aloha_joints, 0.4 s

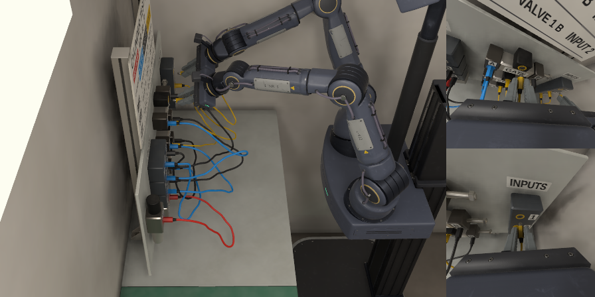R joints 2 24 8 89 -67 33 37, 649 -279 315, 73 -19 -65, -2 -97 25, 13. L joints -50 41 -32 72 -1 28 35, 650 -55 378, 73 -29 -61, -1 -91 42, 13. Torso joints 570. Base. Camera 554 1254 1466, -2 -71 -71, -100 2 0
[-0.879, 0.708, -0.560, 1.264, -0.010, 0.483, 0.609, 0.12, 0.033, 0.414, 0.148, 1.551, -1.162, 0.581, 0.647, 0.12, 0.570, 0.000, 0.000, 0.000]

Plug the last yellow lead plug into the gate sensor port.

[-0.852, 0.716, -0.536, 1.220, -0.001, 0.524, 0.587, 0.00, 0.047, 0.425, 0.172, 1.510, -1.109, 0.607, 0.577, 0.00, 0.570, 0.000, 0.000, 0.000]
